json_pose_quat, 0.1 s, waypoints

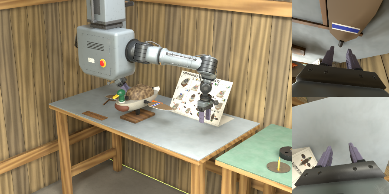R 397 -404 912, 0 0 -100, -100 1 0, 53. L 573 412 862, 24 -52 -82, 90 44 -1, 40. Base. Camera -1676 -1798 1941, 70 63 -34, 67 -75 -1
{"right": {"position": [0.397, -0.404, 0.912], "rotation": [0.001, 0.703, -0.711, 0.000], "gripper": 0.053}, "left": {"position": [0.573, 0.412, 0.862], "rotation": [0.252, 0.505, 0.810, -0.162], "gripper": 0.040}, "base": [0.000, 0.000, 0.000]}

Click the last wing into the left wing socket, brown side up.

{"right": {"position": [0.397, -0.403, 0.912]}, "left": {"position": [0.574, 0.413, 0.862], "rotation": [0.252, 0.504, 0.811, -0.160]}, "base": [0.000, 0.000, 0.001]}
